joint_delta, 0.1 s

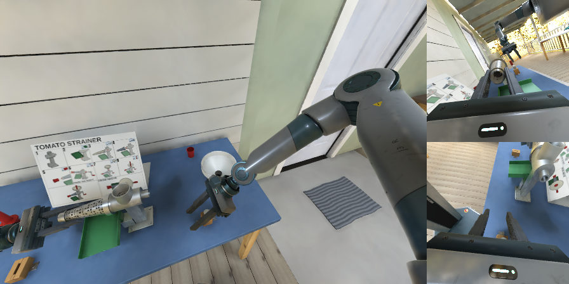R joints 104 12 -134 122 134 -6 120, 364 104 136, -30 64 -71, 91 42 0, 50. L joints 29 88 -92 83 23 94 8, 334 496 168, 35 -92 16, -86 -39 -32, 39. Torso joints 734. Base. Camera 138 11 689, 76 6 -64, 9 -100 0

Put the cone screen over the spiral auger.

R500501500500500500500500 L507501530490447496223461 B500500500
